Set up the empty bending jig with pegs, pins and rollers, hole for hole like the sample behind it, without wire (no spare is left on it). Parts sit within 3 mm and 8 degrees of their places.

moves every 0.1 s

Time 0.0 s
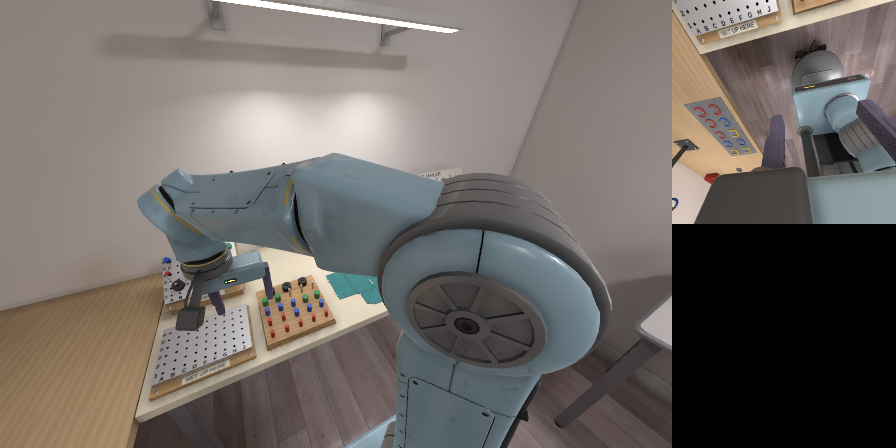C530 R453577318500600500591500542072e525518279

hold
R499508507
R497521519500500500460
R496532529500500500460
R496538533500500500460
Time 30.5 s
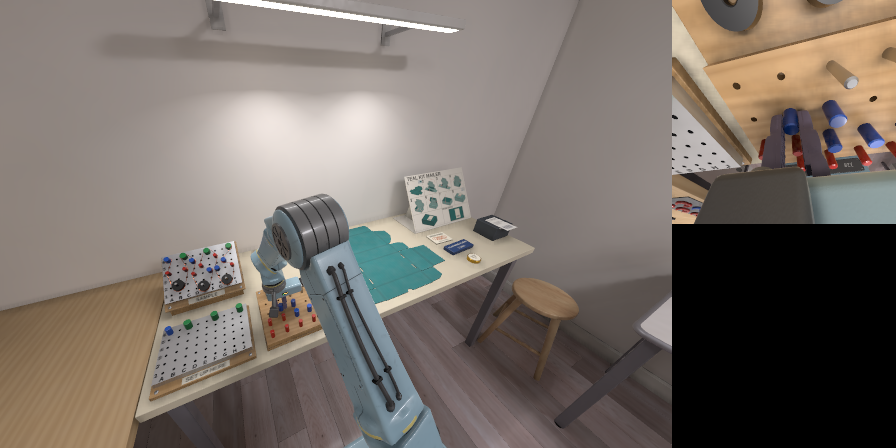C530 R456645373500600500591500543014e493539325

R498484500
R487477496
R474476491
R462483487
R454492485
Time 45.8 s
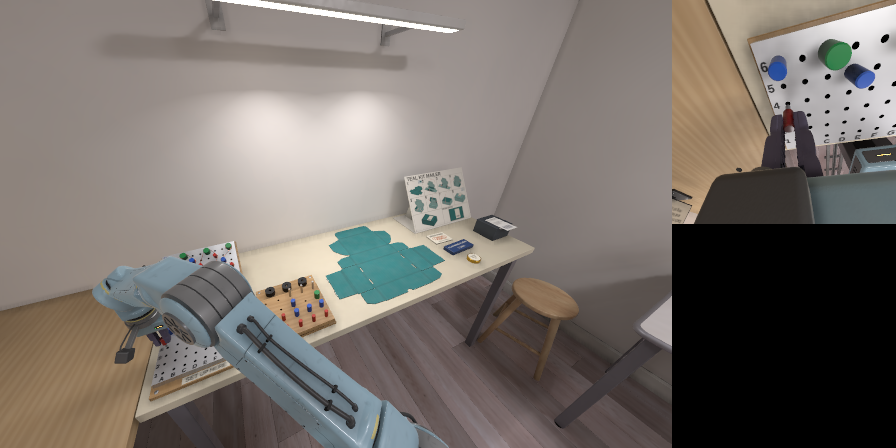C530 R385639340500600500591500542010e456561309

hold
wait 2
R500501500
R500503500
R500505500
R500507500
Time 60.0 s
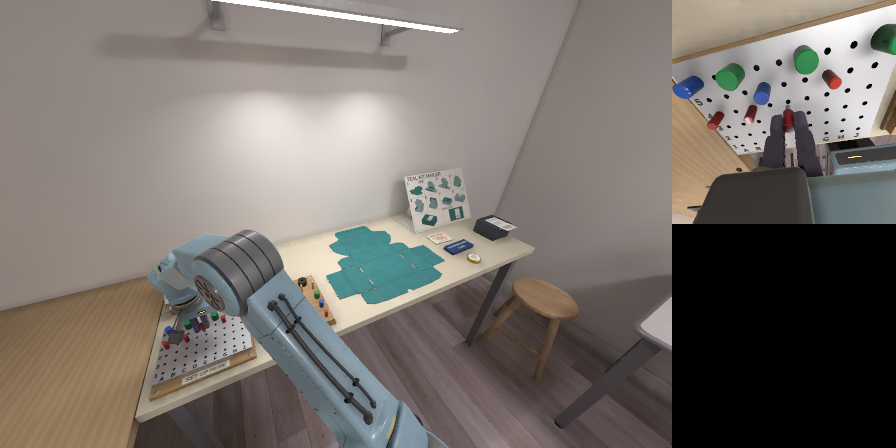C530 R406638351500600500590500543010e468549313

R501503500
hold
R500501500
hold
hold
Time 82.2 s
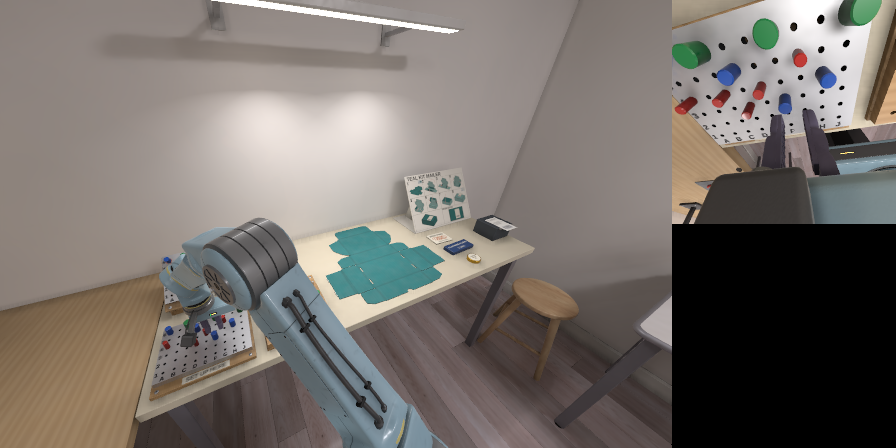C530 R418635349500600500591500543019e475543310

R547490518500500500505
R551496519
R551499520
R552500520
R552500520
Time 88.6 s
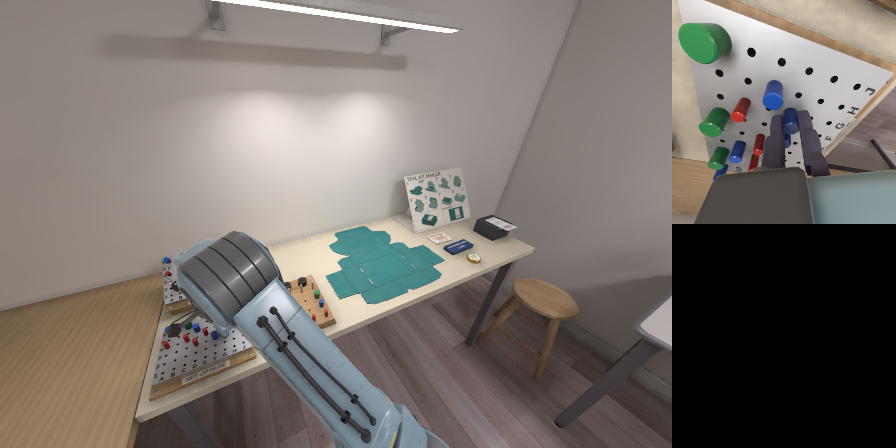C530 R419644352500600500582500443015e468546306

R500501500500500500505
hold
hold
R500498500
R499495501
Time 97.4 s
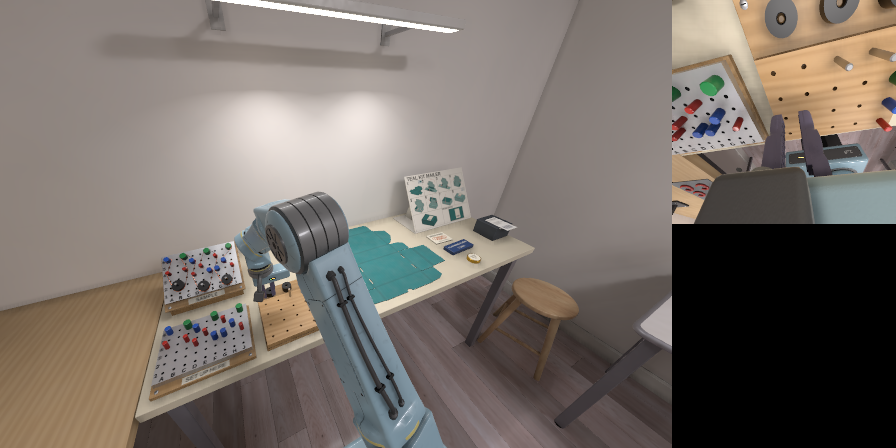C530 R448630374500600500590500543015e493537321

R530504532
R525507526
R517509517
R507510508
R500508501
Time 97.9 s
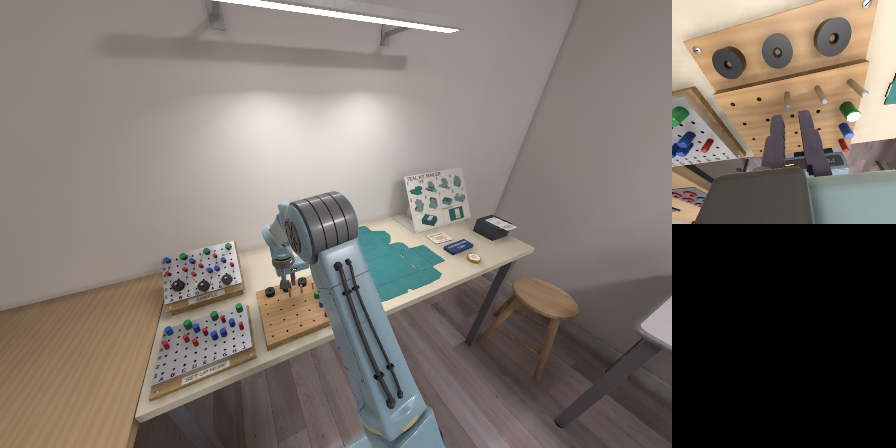C530 R461634388500600500590500543015e497540328

R499505500
R500502500
hold
hold
R501509500
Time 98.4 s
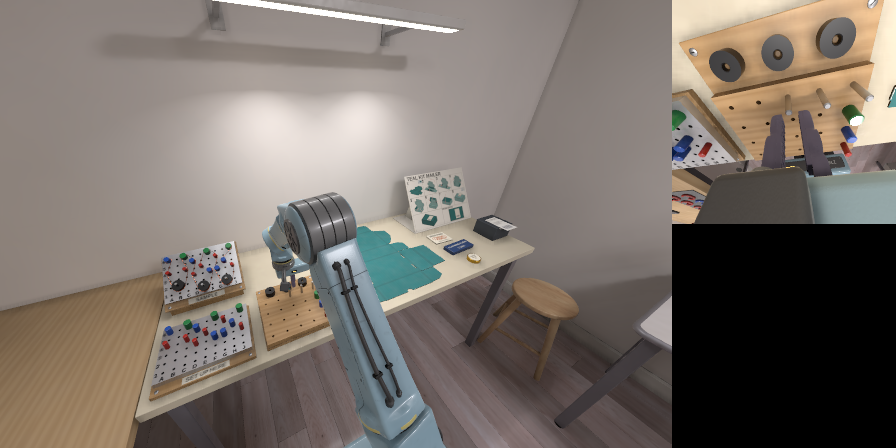C530 R461635388500600500591500543015e497540329

R501518500
R501517500
R501512500500500500485
hold
R500502501
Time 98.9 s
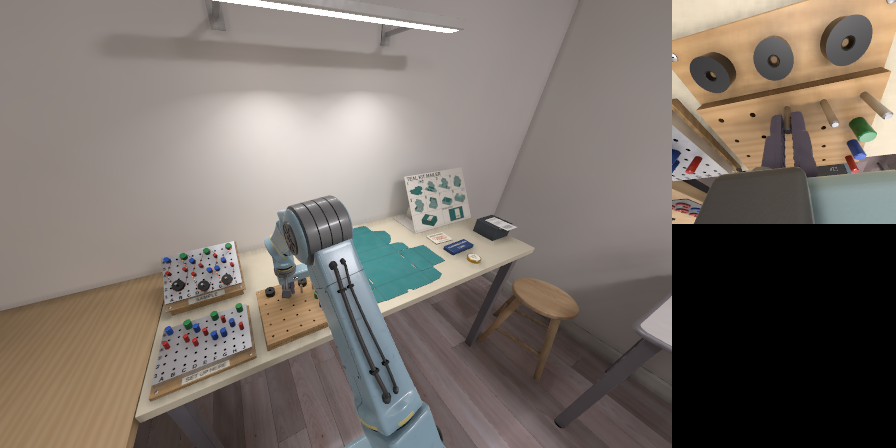C530 R461642388500600500590500543007e495543331

hold
R500499500
R500492500
R499483499
R492472493
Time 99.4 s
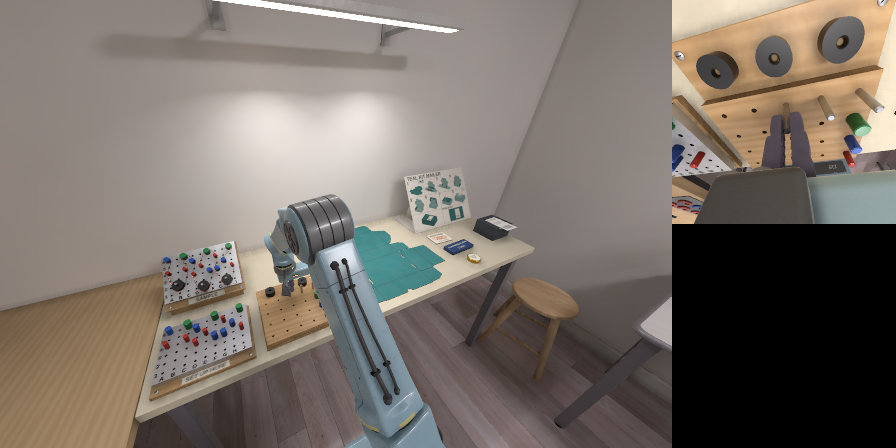C530 R461639388500600500591500542006e496541330

R483467486
R472475477
R463486469
R458495465
R457499464
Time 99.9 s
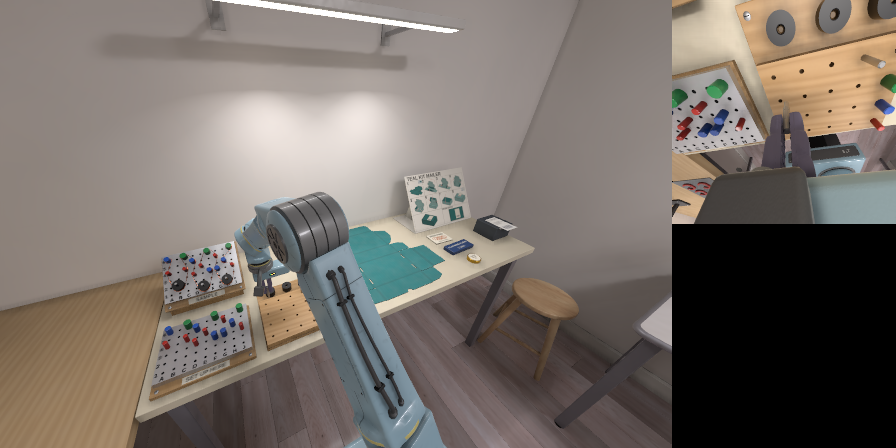C530 R445628374500600500591500543006e492537320

R457500465
R458500465e478504482
R458500465
R456500464
R457500465
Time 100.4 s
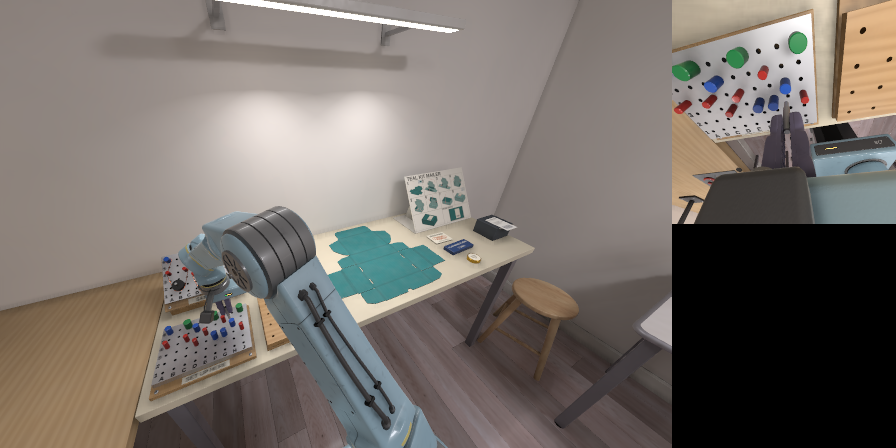C530 R424628356500600500590500543006e480539310

R458501465
R457501464
R459503466
R465509471
R474515478
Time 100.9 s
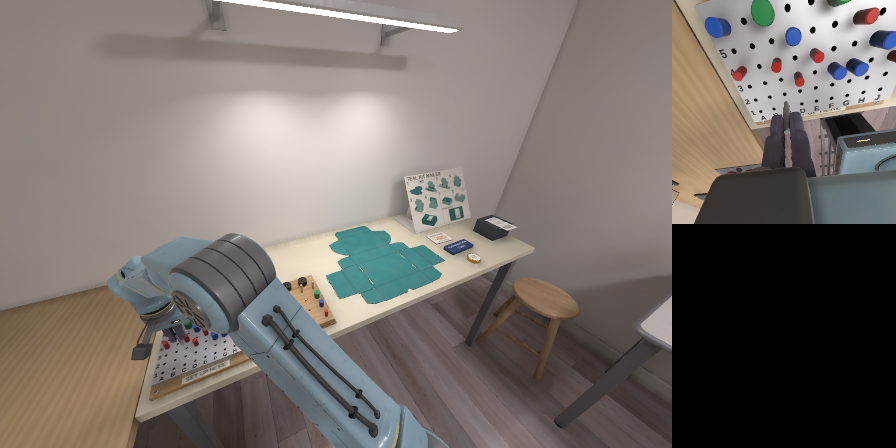C530 R401629337501600500590499543006e467546303

R485514488
R495511496500500501500
R501507501
R501503501
R500501500
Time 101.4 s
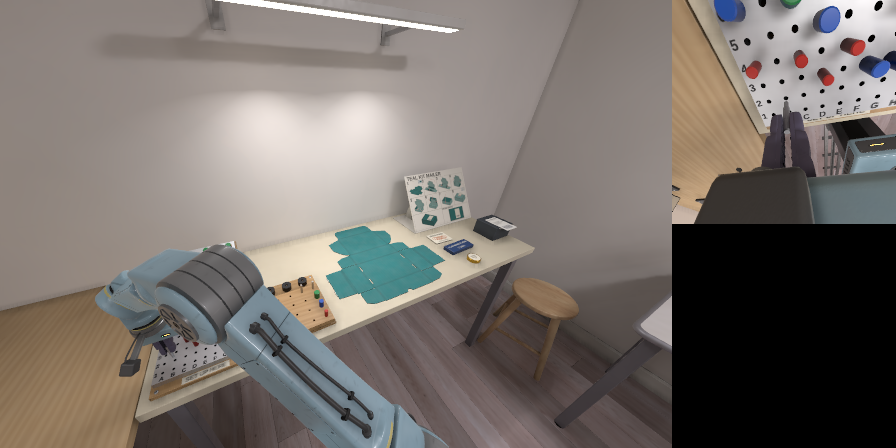C530 R396635332500600500591500542006e464549302

hold
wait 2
R500504500
R500509500
R500510500
R500508500
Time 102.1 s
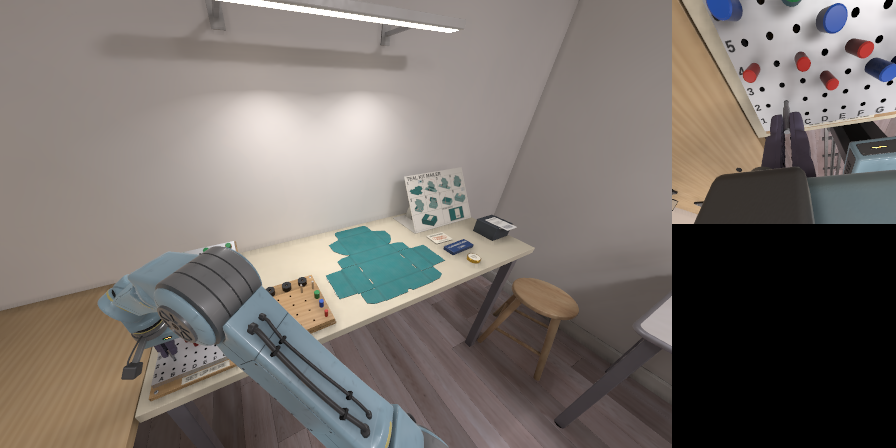C530 R396637332500600500591500542006e463550303

R500509499
R500511500
R500507500
hold
hold
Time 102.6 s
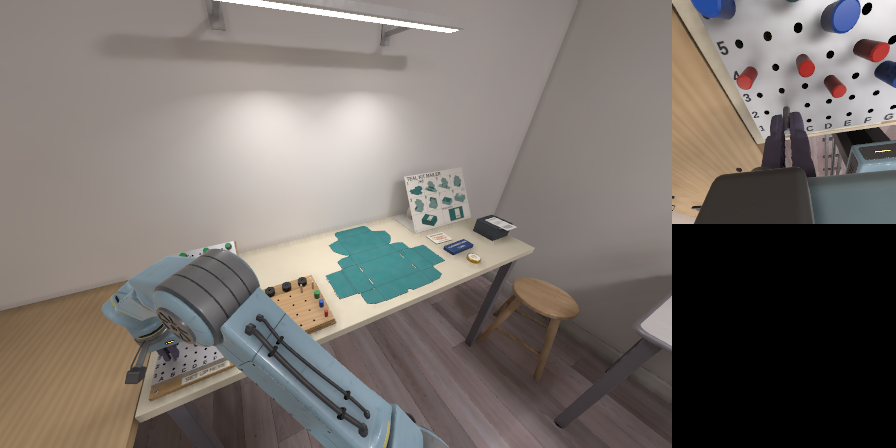C530 R396641332500600500591500542006e462551303

R500501500500500500510
R500501500500500500505
hold
hold
R500498500
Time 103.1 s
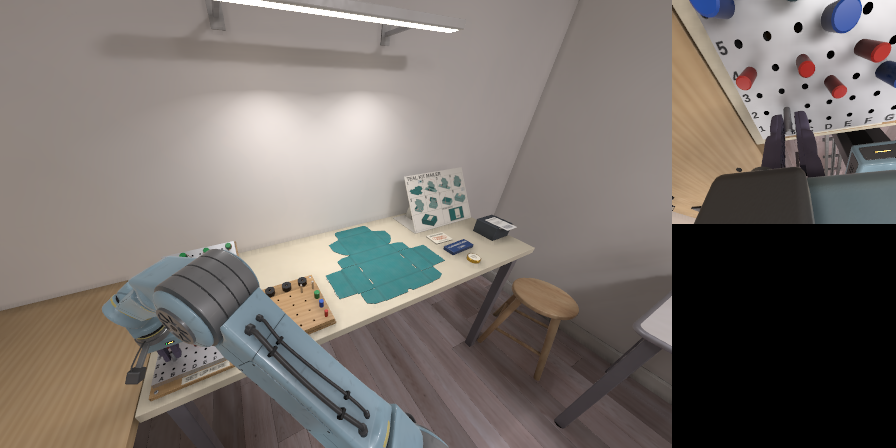C530 R396642332500600500591500542011e462551303

R499495500
R499487500
R499477500
R508475506
R523482518
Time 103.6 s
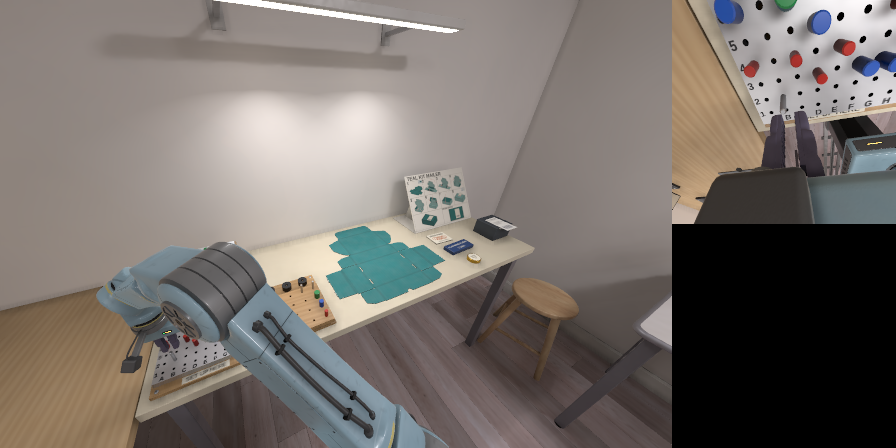C530 R397633333500600500591500542011e465548303

R535489528500500500505
R539495531
R540499531
R539500530
R539500531
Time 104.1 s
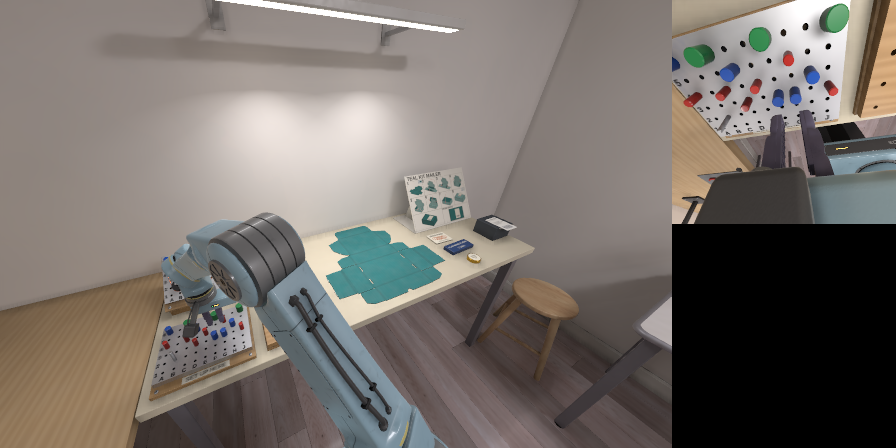C530 R420630351500600500591500543016e478540309

R539500531
R539500531
R540500531
R540500531
R540500531
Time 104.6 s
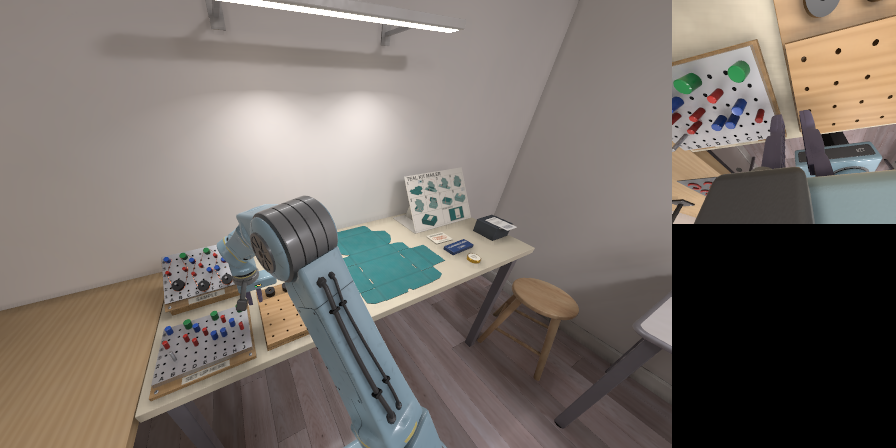C530 R442630369499600500590500543016e488537316

R539500531
R539500531
R539500531
R540501531
R536503528
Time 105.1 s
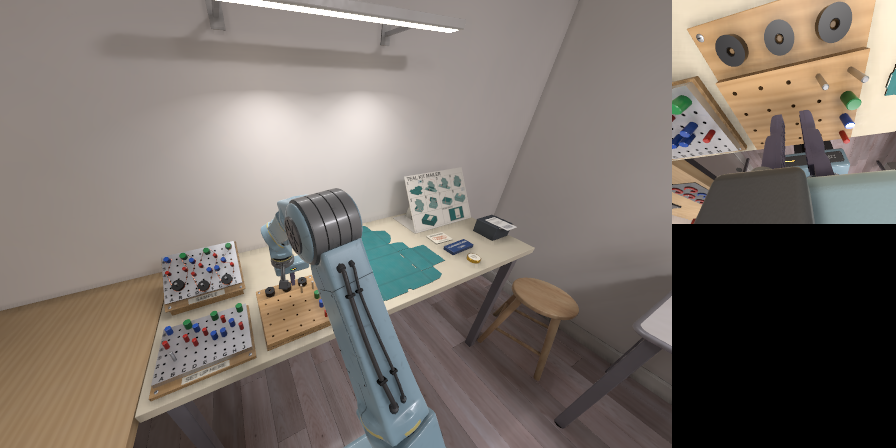C530 R463631386499600500591500543016e498537325

R530507524
R520509517
R509510508
R502508501
R500506499
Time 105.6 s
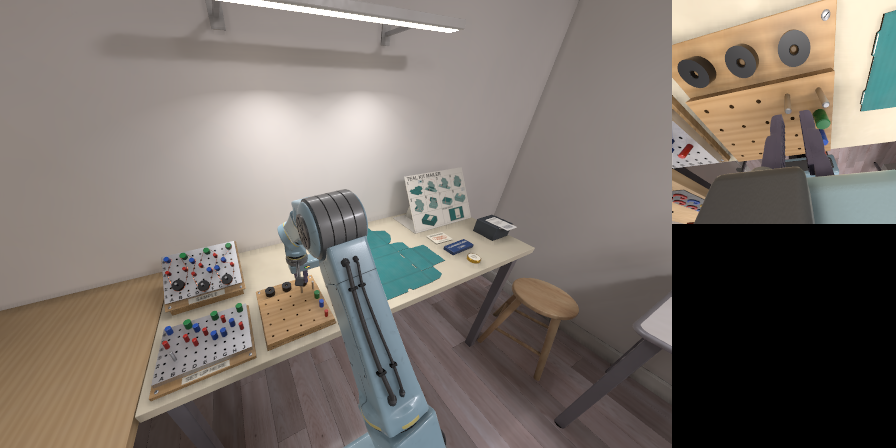C530 R471635392500600500591500543016e501539330

hold
hold
hold
R500510500
R500518500
R500518501
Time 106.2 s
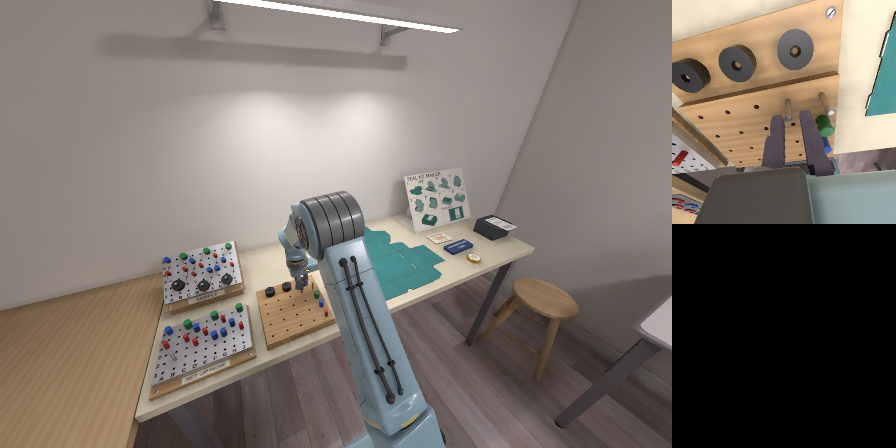C530 R471640392500600500591500543016e500541332

R501511501500500500484
R501506500
R501502500
R501500500
R501499500
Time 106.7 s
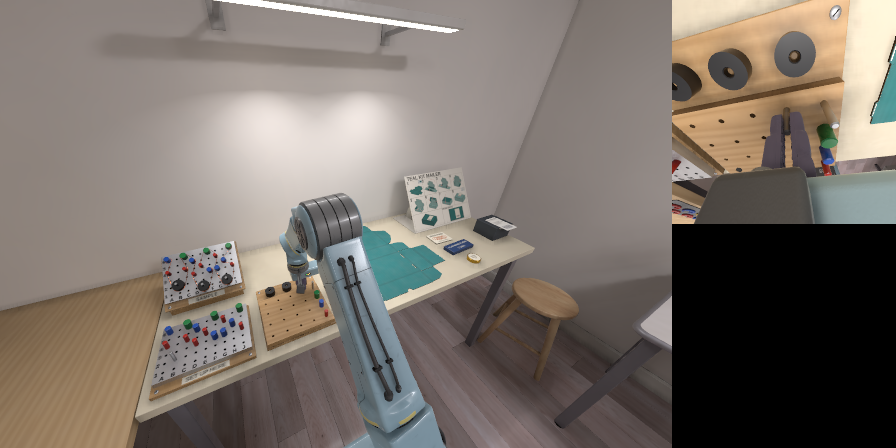C530 R471643392500600500590500543007e500542333

R500492500
R498483499
R492475492
R485472484
R475478475
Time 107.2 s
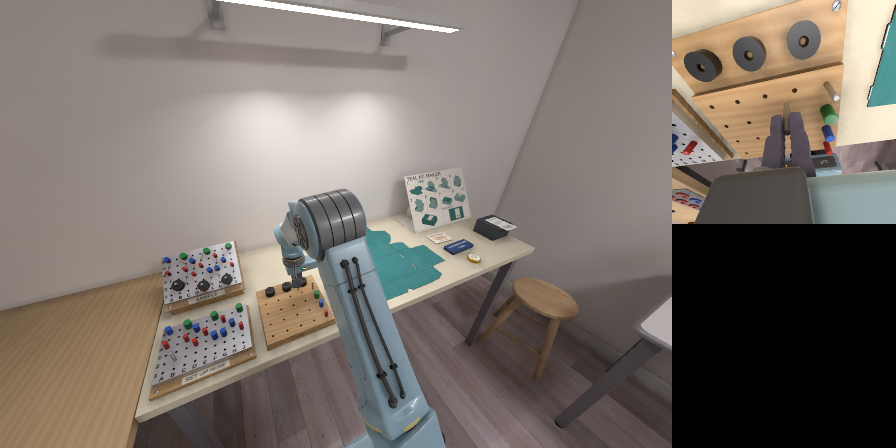C530 R468632389500600500591500542006e500538327

R468489468
R464496464
R465499464
R464501464
R463500464
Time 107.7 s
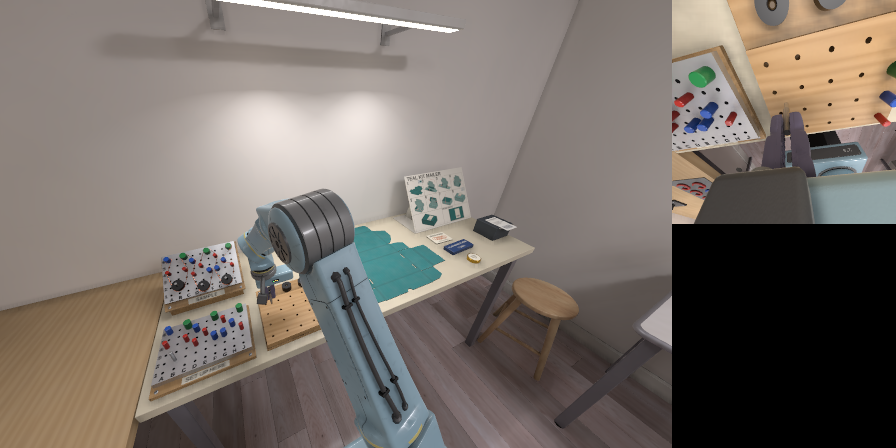C530 R449630369500600500591500542006e494535317

R464499464
R464500464
R464500464
R465500464
R464501463
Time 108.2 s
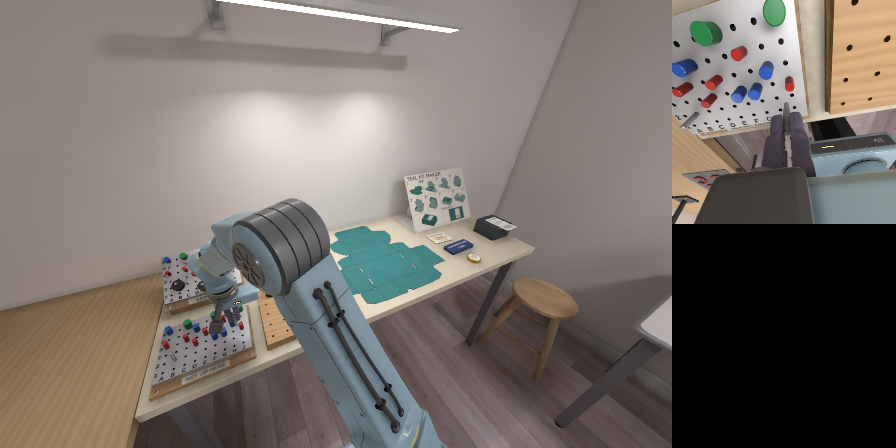C530 R431630351500600500591500542006e485535308

R465502465
R469505470
R475508475
R486510486
R496510496
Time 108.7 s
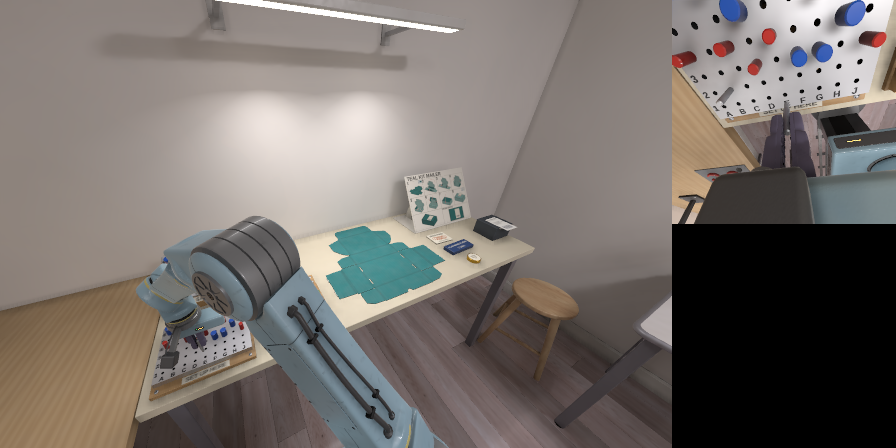C530 R415633335500600500591500543006e477538303

R500507500
R500503500
R500501500
hold
hold
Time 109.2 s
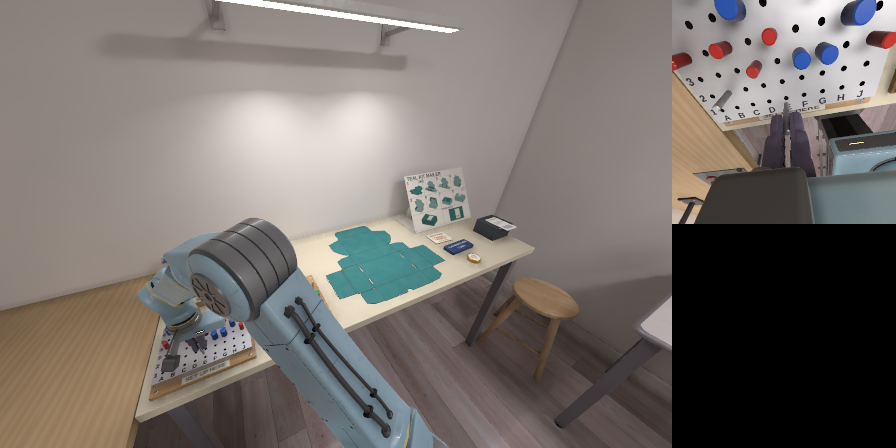C530 R415635335500600500591500543006e476539303

R500505500
R500510500
R500511500
R500508500
R500509500
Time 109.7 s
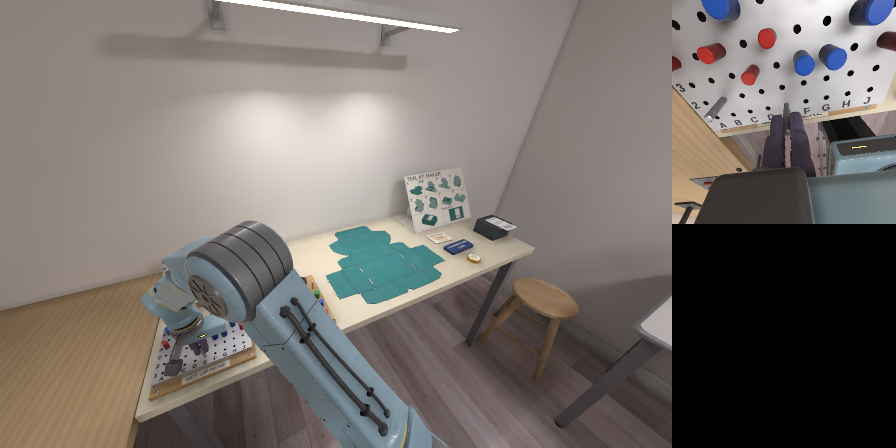C530 R414639335500600500591500542006e474541304

R500510500
R500506500
hold
R500500500
hold
R500500500500500500510
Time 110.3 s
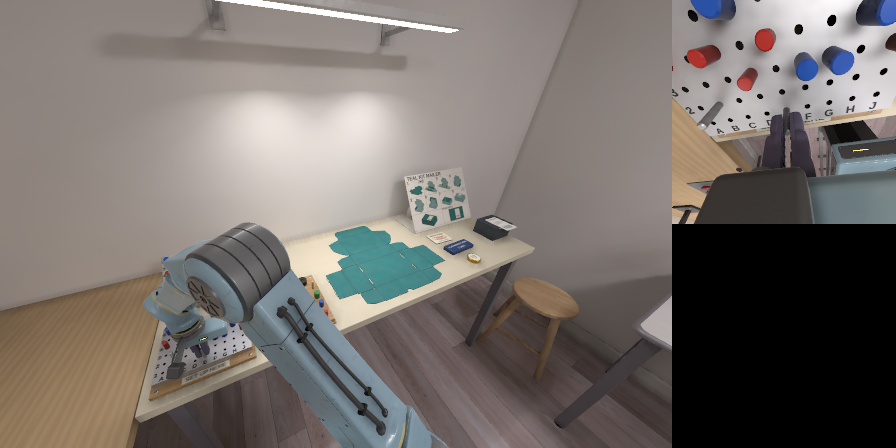C530 R415642335500600500591500543006e473542304

R500500500500500500505
hold
hold
hold
R499497500
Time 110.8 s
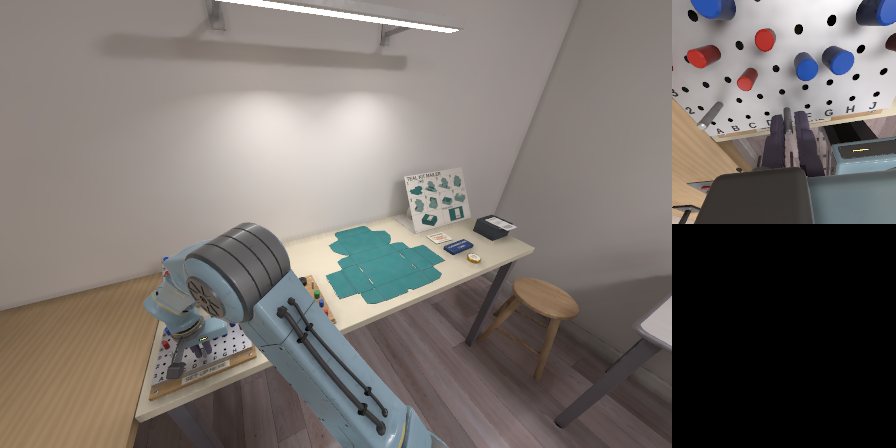C530 R415642335500600500591500543011e473542304

R499492500
R499483499
R503475502
R516477514
R530485528500500500505
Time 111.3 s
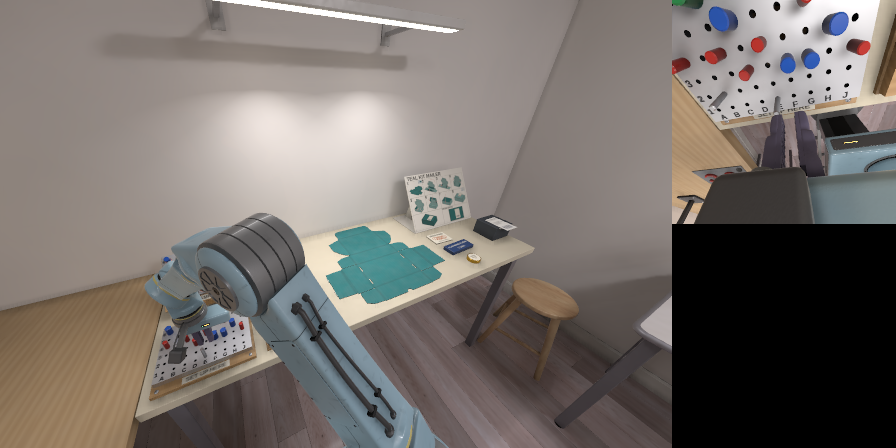C530 R419631339500600500591500543011e478538304

R537493535
R539498536
R539500537
R539500536
R539500536
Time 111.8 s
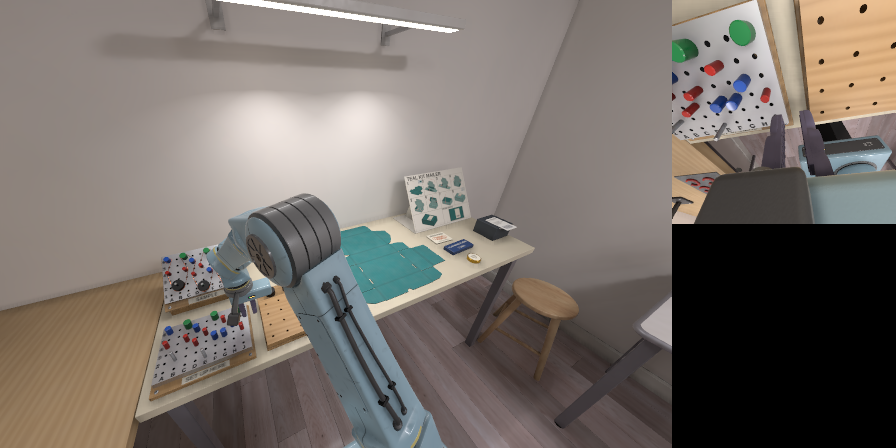C530 R441630359500600500590500543016e489534311

R539500537
R538500536
R538500535
R539500536
R539500537
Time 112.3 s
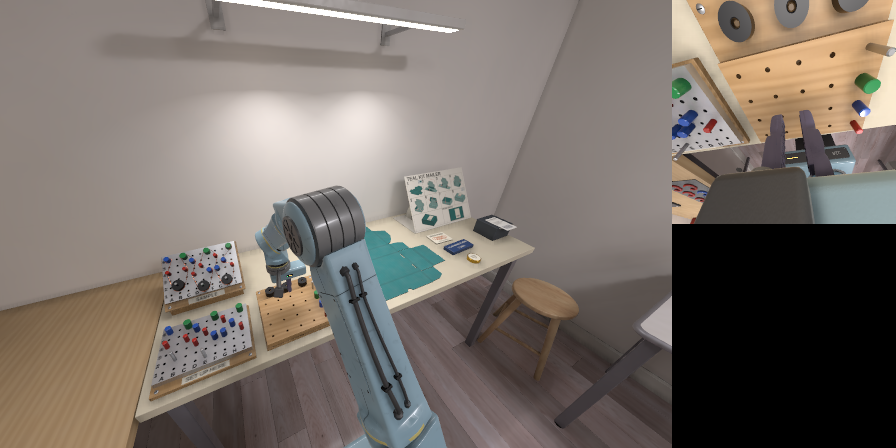C530 R462630379500600500590500543016e498535321

R539500537
R538501536
R534505531
R527509525
R515511514
